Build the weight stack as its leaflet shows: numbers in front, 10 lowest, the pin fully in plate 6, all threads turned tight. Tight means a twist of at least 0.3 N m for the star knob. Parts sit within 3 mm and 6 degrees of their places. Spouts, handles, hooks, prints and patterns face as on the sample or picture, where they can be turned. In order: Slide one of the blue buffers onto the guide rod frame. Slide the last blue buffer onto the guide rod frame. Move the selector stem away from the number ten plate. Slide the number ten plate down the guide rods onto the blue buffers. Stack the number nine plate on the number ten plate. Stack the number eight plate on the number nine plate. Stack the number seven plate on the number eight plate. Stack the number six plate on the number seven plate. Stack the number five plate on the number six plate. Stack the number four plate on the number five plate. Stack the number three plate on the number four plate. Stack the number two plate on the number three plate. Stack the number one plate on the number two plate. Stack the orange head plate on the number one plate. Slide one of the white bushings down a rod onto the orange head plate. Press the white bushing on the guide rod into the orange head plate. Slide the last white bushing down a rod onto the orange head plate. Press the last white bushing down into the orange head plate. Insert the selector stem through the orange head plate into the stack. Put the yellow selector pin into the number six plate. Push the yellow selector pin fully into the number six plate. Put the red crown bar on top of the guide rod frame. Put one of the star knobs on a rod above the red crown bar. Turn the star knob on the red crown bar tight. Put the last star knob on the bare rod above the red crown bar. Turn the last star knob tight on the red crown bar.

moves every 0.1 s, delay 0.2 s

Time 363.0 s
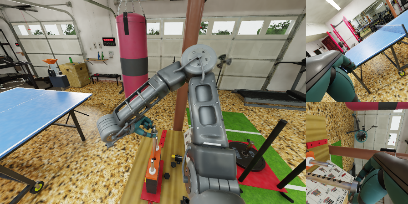C530 R501596349582557500500500600013t517529624i516569625m507545563r490543556e536518343 L407606151461592504592539491096t515512623i521394624m504394625r487393622e512595084 E415530

hold
R498501500
R497504499
R496505499
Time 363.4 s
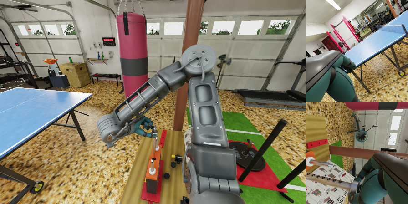C530 R502596349582557499501500600013t516529624i516569625m507545563r490543556e536518343 L407606151461592504592539491096t515512623i521394624m504394625r487393622e512595084 E415530

R497504499
R498502500
hold
hold
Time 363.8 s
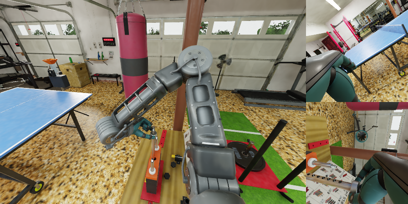C530 R500598349582557499501500600013t516529624i516569625m507545563r490543556e533519344 L407606151461592504592539491096t515512623i521394624m504394625r487393622e512595084 E415530

R500499500
hold
R501501500
R501504500
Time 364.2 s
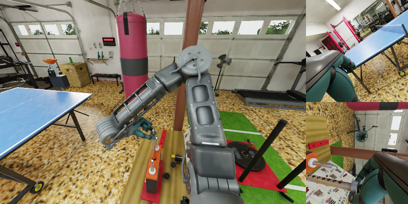C530 R500598349582557499501500600013t516529624i516569625m507545563r490543556e533519344 L407606151461592504592539491096t515512623i521394624m504394625r487393622e512595084 E415530

R502505500
R502505500
R501505501
R500505501
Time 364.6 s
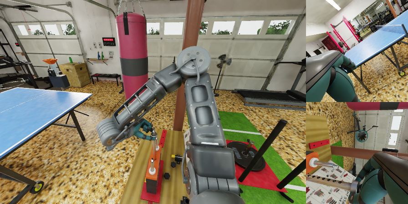C530 R501600348582557499501500600013t516529624i516569625m507545563r490543556e533519344 L407606151461592504592539491096t515512623i521394624m504394625r487393622e512595084 E415530

R500505500
hold
hold
hold
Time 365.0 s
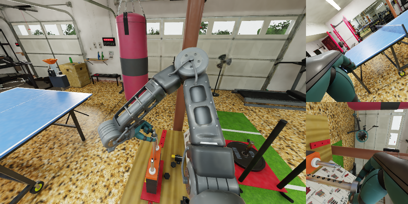C530 R501603349582557499501500600013t516529624i516569625m507545563r490543556e532520345 L407606151461592504592539491096t515512623i521394624m504394625r487393622e512595084 E415530

R500502501500504500500
R500507501501507500500
R500517501500507500500
R500527500500505500500e482510507
R500536500e472506501
